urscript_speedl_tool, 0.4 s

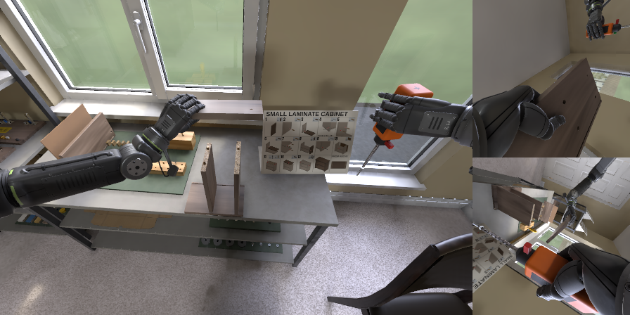R 324 247 355, 9 34 94, -100 6 7, 28, tips 13 16 106, 20 66 109, 4 48 100, -10 47 98, -27 70 93. L -97 297 445, 49 19 85, -46 88 7, 3, tips 24 -32 102, 16 -52 106, 3 -44 104, -11 -53 103, -25 -52 93. Base. Head 4 47. Camera 1512, 0 73 68, 100 0 0

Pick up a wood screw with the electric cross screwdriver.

speedl(in_tool([0.000, 0.000, 0.000, 0.00, 0.00, 0.00]), a=5) # right
rq_move(214) # right
set_thumb([0.000, 0.000, 0.000]) # right
set_index([0.000, 0.000, 0.000]) # right
set_middle([0.000, 0.000, 0.000]) # right
set_ring([0.000, 0.000, 0.000]) # right
set_little([0.000, 0.000, 0.000]) # right
speedl(in_tool([0.046, 0.199, -0.008, 0.37, -0.36, -0.22]), a=5) # left
rq_move(255) # left
set_thumb([0.000, 0.000, 0.000]) # left
set_index([0.000, 0.000, 0.000]) # left
set_middle([0.000, 0.000, 0.000]) # left
set_ring([0.000, 0.000, 0.000]) # left
set_little([0.000, 0.000, 0.000]) # left
set_base([0.000, 0.000, 0.000])
set_head([0.00, 0.00])
